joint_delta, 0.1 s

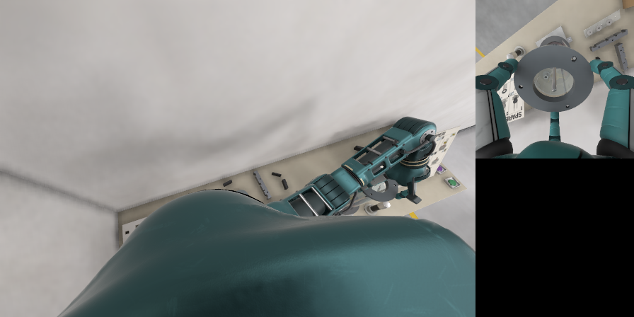R joints 77 48 68 -38 -99 -119, 134 -552 1107, 0 -1 -100, 87 49 0, 126, tips 0 -72 153, 60 35 153, -63 36 153. Torso joints 825. Base. Head -20 62. Camera 90 -23 1700, 44 -16 -88, -34 -94 0

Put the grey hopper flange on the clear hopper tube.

R500495498501505505485t500513502i484485501m517487502
